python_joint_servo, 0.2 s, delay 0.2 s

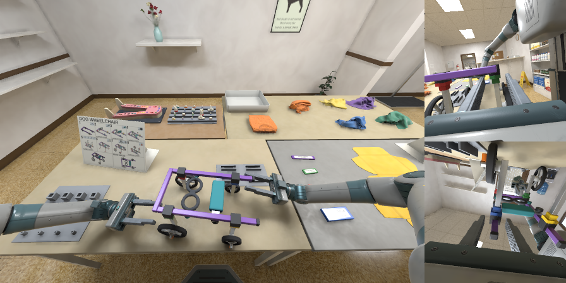R joints 65 54 -124 95 36 66 16, 475 -156 155, 12 97 23, -99 12 0, 54. L joints 53 66 -110 100 9 70 30, 347 215 150, -12 -98 19, -99 12 0, 54. Torso joints 806. Base. Head 0 43. Camera 138 0 711, 73 0 -68, 0 -100 0
right.servo_j([1.139, 0.941, -2.156, 1.659, 0.624, 1.151, 0.287])
right.gripper.move(0.054)
left.servo_j([0.917, 1.156, -1.919, 1.749, 0.150, 1.230, 0.522])
left.gripper.move(0.054)
torso.move(0.806)
base.move(0.000, 0.000, 0.000)
head.move(-0.002, 0.747)

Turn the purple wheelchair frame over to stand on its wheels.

right.servo_j([1.143, 0.995, -2.143, 1.455, 0.550, 1.358, 0.448])
left.servo_j([0.898, 1.270, -1.938, 1.644, 0.101, 1.444, 0.519])
